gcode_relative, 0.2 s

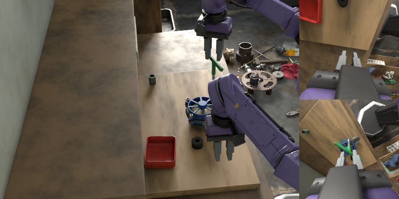R 412 -111 246, 0 1 -100, -93 36 0, 24. L 416 201 131, 0 0 -100, -100 -5 0, 21. Base. Camera 538 1027 982, 6 -78 -62, -100 -1 -7

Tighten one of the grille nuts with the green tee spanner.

T1 G91 G1 X-0.3 Y0.1 Z-1.4 A-0.1 B0.1 C22.7 S24.2
